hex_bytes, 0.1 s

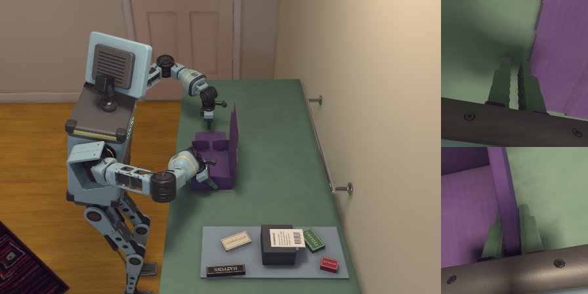R -38 1406 1417, 54 84 -2, 4 -5 -100, 12. L -73 1401 1871, -1 100 4, -1 4 -100, 10. Base. Camera 1435, -1 64 77, 100 1 0

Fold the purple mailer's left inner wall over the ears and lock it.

800800800800800800EB1800800800800800800EEC800800800
